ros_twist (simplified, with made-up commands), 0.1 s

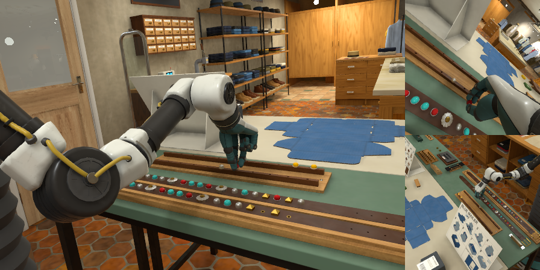R 535 -375 62, 2 0 -100, 100 3 2, 6, tips 14 36 124, 24 57 126, 6 57 125, -10 42 58, -22 41 53. Base. Camera -109 -705 343, 81 53 -27, 52 -85 -10

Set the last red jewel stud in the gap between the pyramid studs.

twist: {linear: {x: -0.155, y: -0.163, z: 0.003}, angular: {x: -0.01, y: -0.01, z: 0.04}}
gripper: {position: 0.000}
thumb: {thumb_x: 0.000, thumb_y: 0.000, thumb_z: 0.000}
index: {index_x: 0.000, index_y: 0.000, index_z: 0.000}
middle: {middle_x: 0.000, middle_y: 0.000, middle_z: 0.000}
ring: {ring_x: 0.000, ring_y: 0.000, ring_z: 0.000}
little: {little_x: 0.000, little_y: 0.000, little_z: 0.000}
cmd_vel: {linear: {x: 0.000, y: 0.000}, angular: {z: 0.00}}
